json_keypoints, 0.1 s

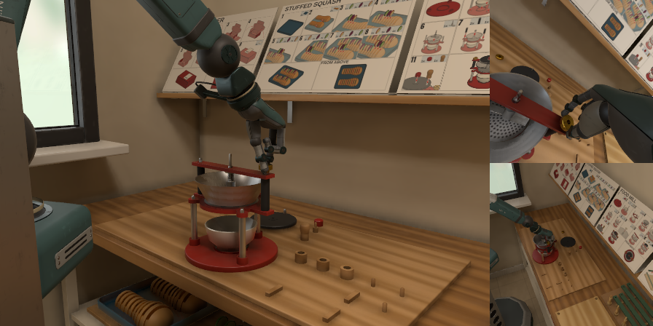R 349 -369 228, 0 0 -100, 59 -81 0, 2, tips 0 35 124, 28 59 126, 6 44 71. Base. Camera -472 -365 382, 98 4 -18, 4 -100 0
{"arm": {"points": [348.9, -369.7, 347.8, 342.4, -360.6, 227.8, 355.2, -378.2, 227.7], "thumb": [0.3, 35.1, 124.5], "index": [28.3, 59.4, 125.7], "middle": [6.3, 44.4, 70.7]}, "base": [0.0, 0.0, 0.000]}

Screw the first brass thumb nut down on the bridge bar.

{"arm": {"points": [349.1, -369.6, 347.8, 342.9, -361.4, 227.8, 354.7, -377.5, 227.7], "thumb": [9.3, 39.1, 124.5], "index": [23.3, 54.4, 123.7], "middle": [6.3, 44.4, 70.8]}}
